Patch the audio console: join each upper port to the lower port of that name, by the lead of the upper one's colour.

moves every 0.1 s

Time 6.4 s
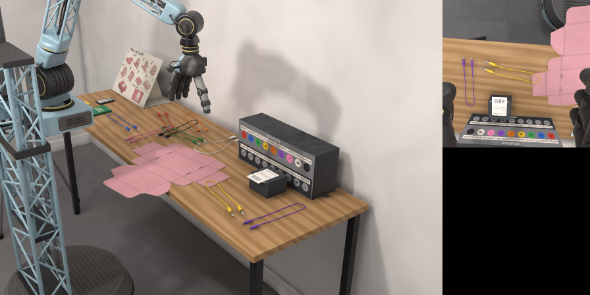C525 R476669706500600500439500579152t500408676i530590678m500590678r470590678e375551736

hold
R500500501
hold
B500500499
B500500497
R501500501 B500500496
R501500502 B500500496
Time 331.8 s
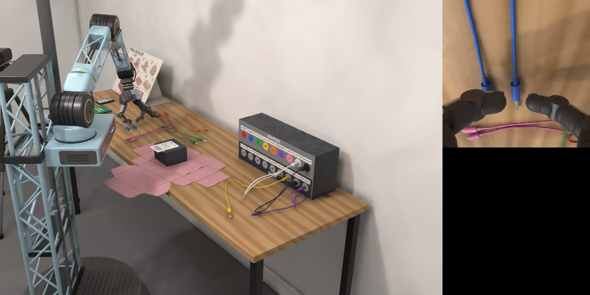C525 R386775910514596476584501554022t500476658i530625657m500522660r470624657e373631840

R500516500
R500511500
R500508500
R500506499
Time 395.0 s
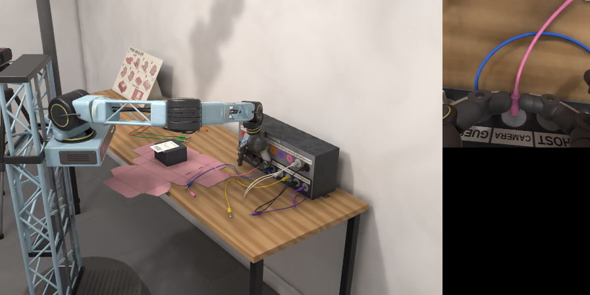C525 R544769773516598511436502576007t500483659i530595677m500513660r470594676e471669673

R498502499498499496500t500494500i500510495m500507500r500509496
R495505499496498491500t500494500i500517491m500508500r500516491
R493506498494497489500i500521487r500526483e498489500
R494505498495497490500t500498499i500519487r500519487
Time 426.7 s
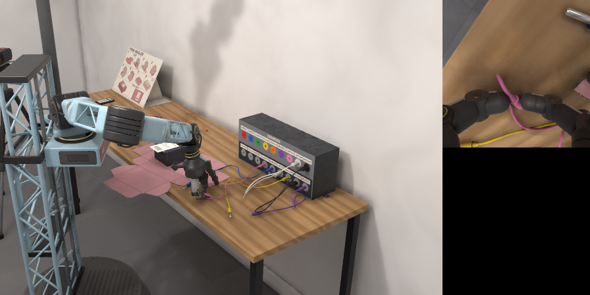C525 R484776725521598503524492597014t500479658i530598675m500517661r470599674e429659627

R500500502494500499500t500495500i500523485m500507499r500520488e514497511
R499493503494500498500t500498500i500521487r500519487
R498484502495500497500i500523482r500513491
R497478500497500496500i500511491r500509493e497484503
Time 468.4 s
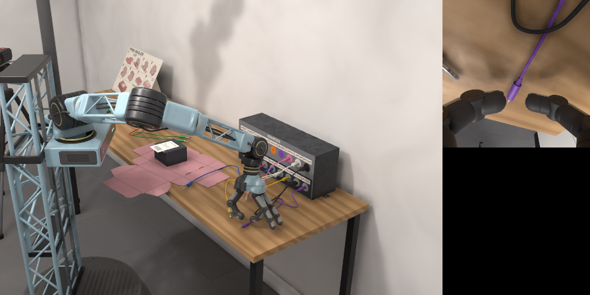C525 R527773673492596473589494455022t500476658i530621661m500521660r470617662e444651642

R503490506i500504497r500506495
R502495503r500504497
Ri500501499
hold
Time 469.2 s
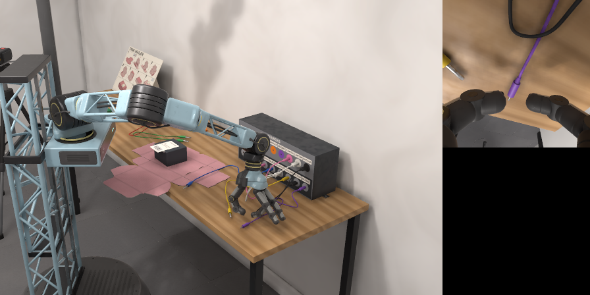C525 R528771675491596473587495452023t500476658i530624657m500522660r470625657e445650644

R500499498500512500500e503504501
R501500498500515500500
R501502498500516500500
R501505498500514500500
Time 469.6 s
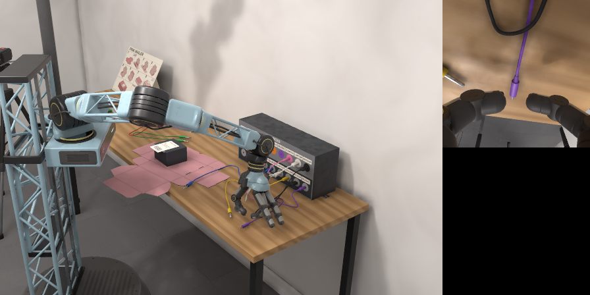C525 R528771674486596476575495434023t500476658i530624657m500522660r470625657e446651644

R500509499500510500500e503508500
R500513499500506500500e503511499
R500515500e503512499
R500514500
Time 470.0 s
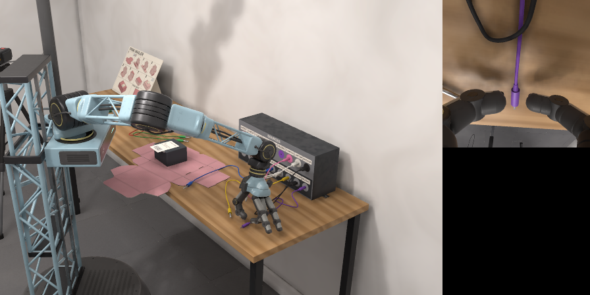C525 R528777673484596477570495429023t500476658i530624657m500522660r470625657e448655644

R500512500
R500508500
R500505500
hold
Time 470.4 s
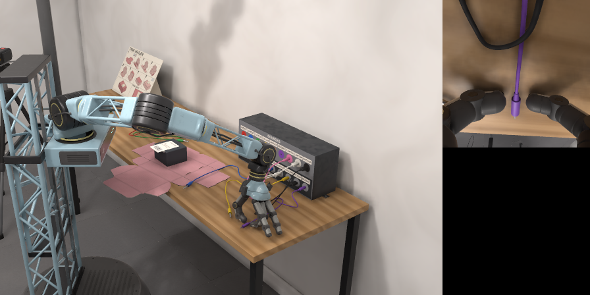C525 R528780673484596477570495429023t500476658i530624657m500522660r470625657e449657645

hold
Rt500502500m500498500
R500500500t500505500m500495500
hold
Rm500495500
Rt500503500m500495500
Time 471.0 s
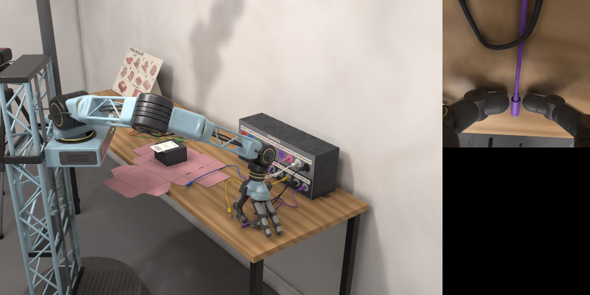C525 R528780673484596477570495429014t500480657i530624657m500517660r470625657e449657645

Rt500503500m500495500
Rt500503500m500495500
Rt500504500m500495500
Rt500504500m500498500
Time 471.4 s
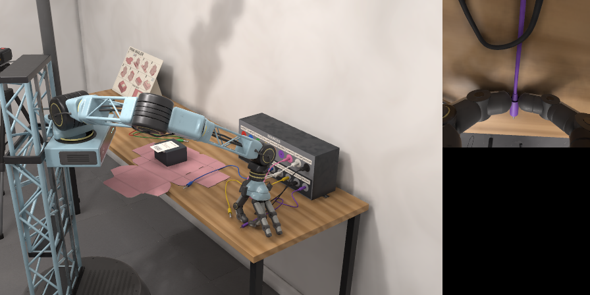C525 R528780673484596477570495429006t500483658i530624657m500512660r470625657e449657645

Rt500499500
Rt500501498i500498502m500495496r500497502
R500500500i500496504r500495504
Rt500503498i500495505m500494497r500494505
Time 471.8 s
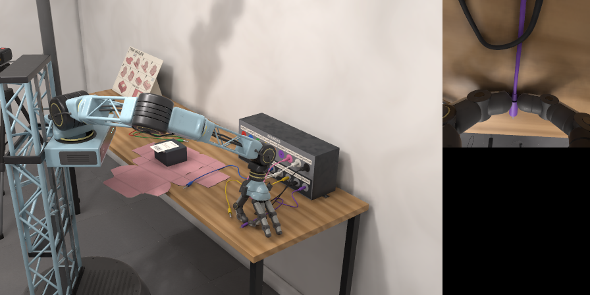C525 R528780673484596477570495429005t500483658i530624658m500511660r470623659e449657645

R500499500t500504499i500493506r500495505
Ri500495504m500494498r500494505
R500499500t500505498i500497502r500494504
Ri500496503m500492496r500497502
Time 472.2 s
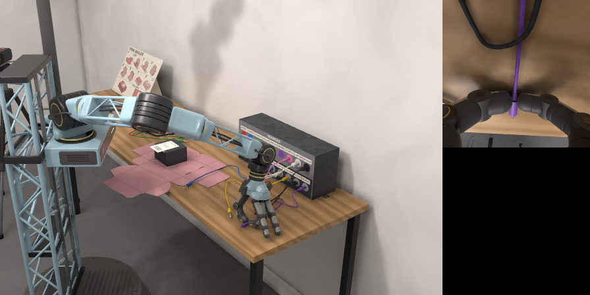C525 R528779673484596477570495429004t500483658i530618662m500511660r470615665e449657645

Rt500506497i500494504m500491496r500496503
Ri500493505m500490495r500495503
Rt500507496i500493505
Rt500508496i500492505m500489494r500496502
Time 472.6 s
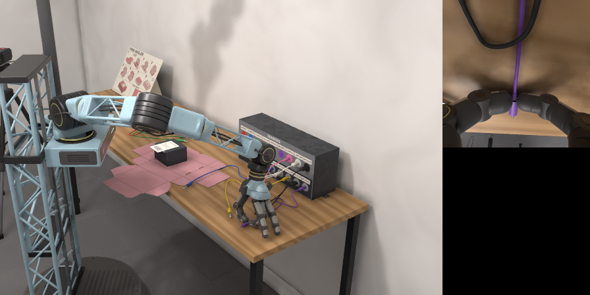C525 R528779673484596477570494429004t500483658i530615664m500511660r470609669e449657645

Ri500492505m500488493r500496502
R499502501
R499501501t500509495i500492505m500486492r500496503
Rr500496503
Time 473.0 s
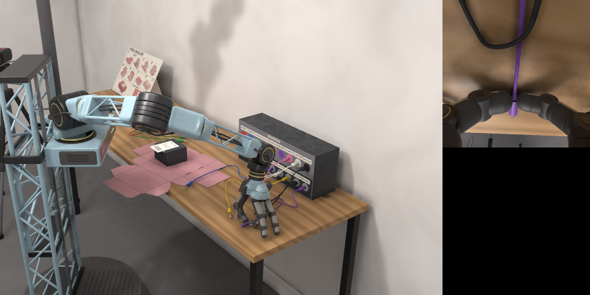C525 R528779673485596476570493429004t500483658i530613666m500511660r470605671e449656645

R499498500
R499495500t500510494i500492505m500484491r500495502
R500491500
R500487501t500512493i500492505m500483489r500496502e498496499
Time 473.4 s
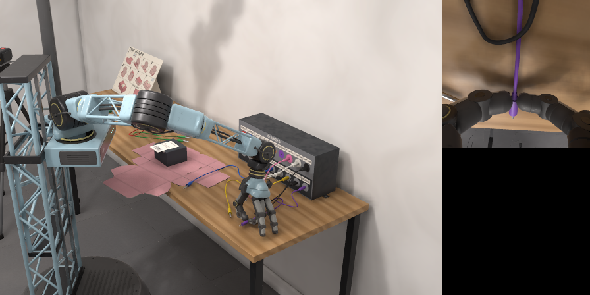C525 R528777673484596477570494429004t500483658i530607670m500511661r470600674e448655645

R500482500i500492504m500482489r500497502e496493498
R500479500i500492504r500496502e495489499
R500482500i500493504e496488501
R500487500e498492501
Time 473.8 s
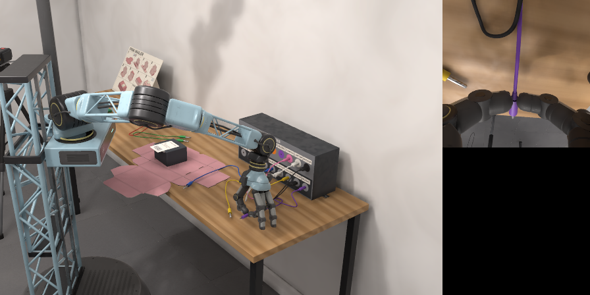C525 R528769673484596477570494429004t500483658i530597675m500511661r470596676e446651644

R500493500e499497500
hold
hold
hold
R499498500500498500500
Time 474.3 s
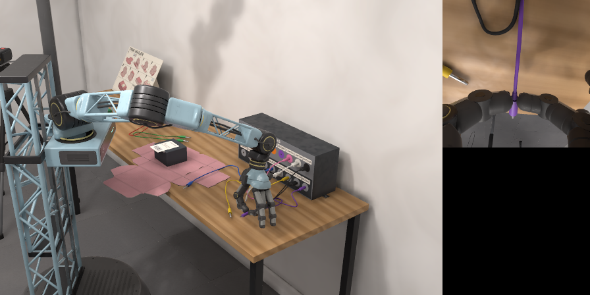C525 R528768673484596477570495429004t500483658i530596676m500511661r470595676e446650644

R498496500500496500500
R497492500500492500500
R496489500500489500500
R494485500500485500500e489488495
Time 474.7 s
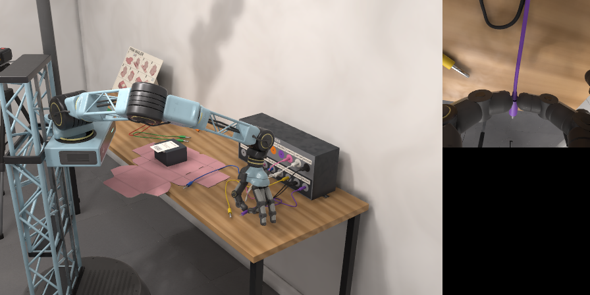C525 R528766673486596476576495435004t500483658i530596676m500511661r470595676e444647644

R493484500500483500500e487487494
R493483500500482500500e487487494
R494482500500481500500
R494483501500481501500
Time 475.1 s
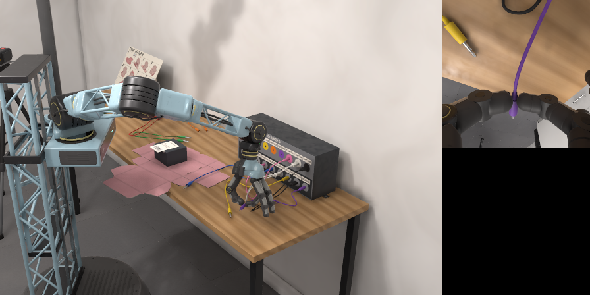C525 R525758673493596473591494458004t500483658i530596676m500511661r470595676e439641641

R493483501500482501500
R494484502500482500500e485488494
R494485503500482500500e485491493
R495488505501482500500
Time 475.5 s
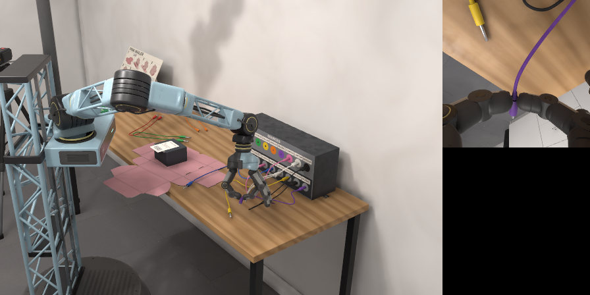C525 R522752674501596472599495484004t500483658i530596676m500511661r470595676e433636639

R496490508501481500500
R496492511500481500500
R496493513500482501500e493495497
R497494514500482501500e494498496
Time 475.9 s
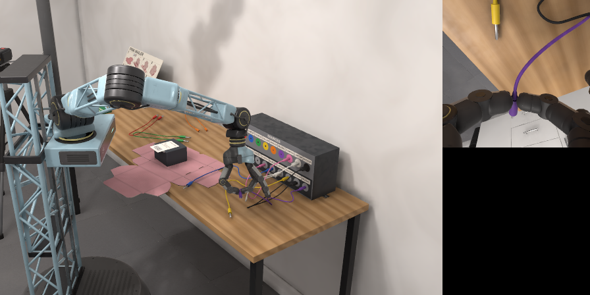C525 R521748678508596473599495511004t500483658i530596676m500511661r470595676e429633638

R497494512500482500500e492498495
R497493513500481500500
R497493513500481500500
R497494514501481500500
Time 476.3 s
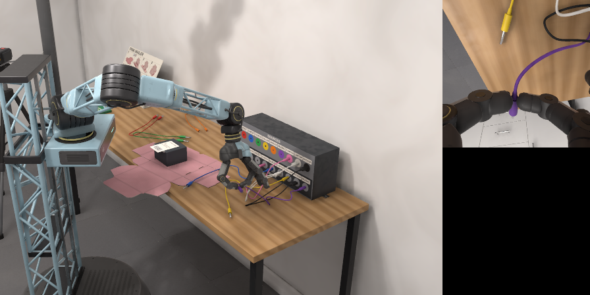C525 R520745684515596476593495537004t500483658i530596676m500511661r470595676e426631637

R496494513501482500500e492499495
R496494513500482500500e492501494
R497495513500482500500e493501495
R497494513500481500500e493501495
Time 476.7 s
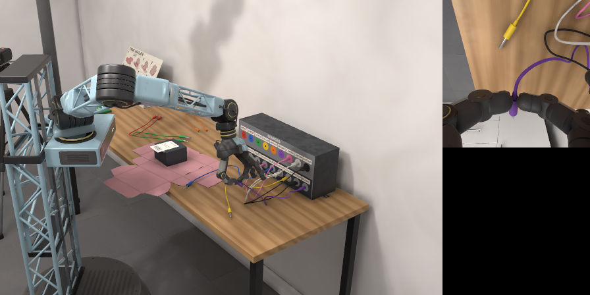C525 R519743689520596480582495557004t500483658i530596676m500511661r470595676e423630635

R497493513500482500500
R496494513501482500500
R497494512501483500500
R498497508500489500500
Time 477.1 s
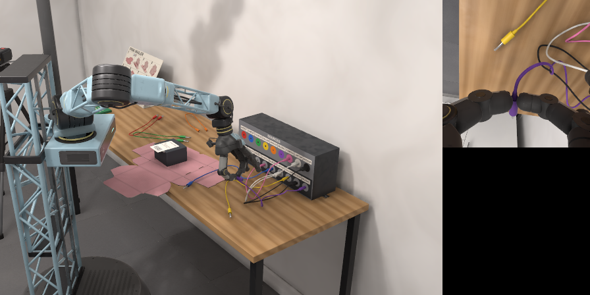C525 R517740695525596487562495578004t500483658i530596676m500511661r470595676e420630633

R499499503500495500500
hold
hold
R499497505500493500500e498504497
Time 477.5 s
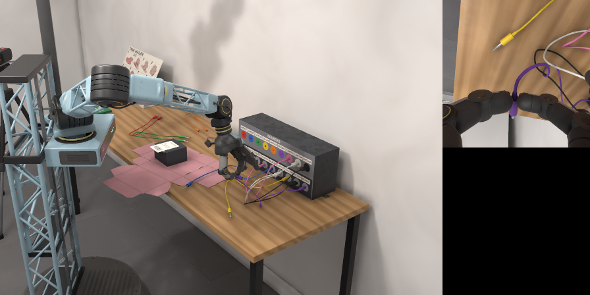C525 R517740696526596488558495581004t500483658i530596676m500511661r470595676e419630633

R498495511500486500500e496505495
R497493513500482500500e495504495
R497493513500481500500e495503495
R497494514500481500500e495505494
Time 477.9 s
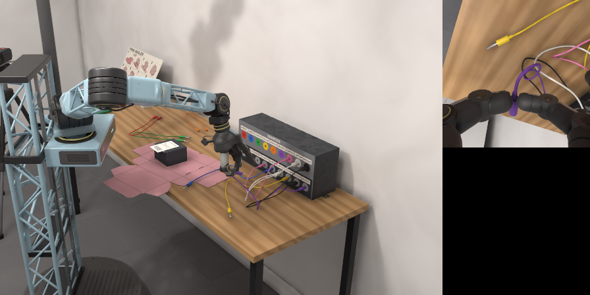C525 R516738701528596494538495592004t500483658i530596676m500511661r470595676e418631631

R497495514500481500500
R500496515500481501500
R504497517500482501500
R509499519500482500500e510513499
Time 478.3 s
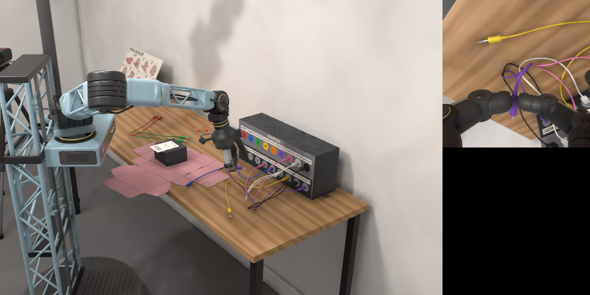C525 R516736707528596501512495599004t500483658i530596676m500511661r470595676e418634630

R512500521500481500500e515516501
R514501524500481500500e519516504
R517502525500482500500e521514507
R517503525499482500500e522514508
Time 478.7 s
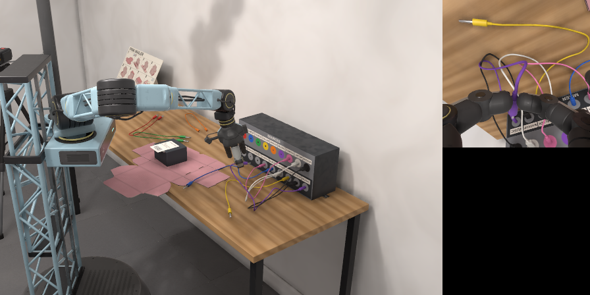C525 R522736717527596508485496599004t500483658i530596676m500511661r470595676e425640632

R517503524499482500500e522515508
R517502525500481499500e522516509
R517502524500481499500e521516509
R517503524500482499500e522516511
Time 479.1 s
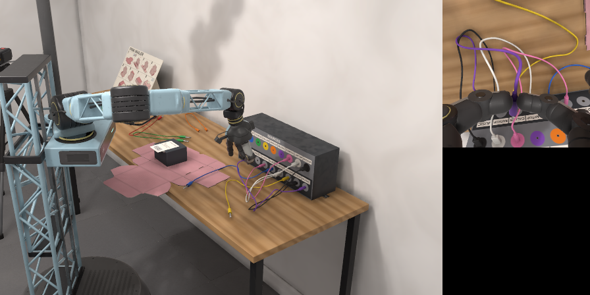C525 R529737726524596514460497591004t500483658i530596676m500511661r470595676e434646635

R518503524499483499500e523515513
R519505523499486499500e523514515
R520506521500489499500e523514516
R521509520500493500500e523513517
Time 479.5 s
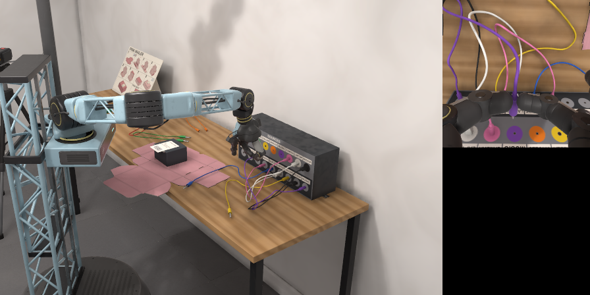C525 R535739735522596517443498582004t500483658i530596676m500511661r470595676e444652641

R522510519e523511519
R521510517500499499500e520509518
R518509514e516510514
R513506509
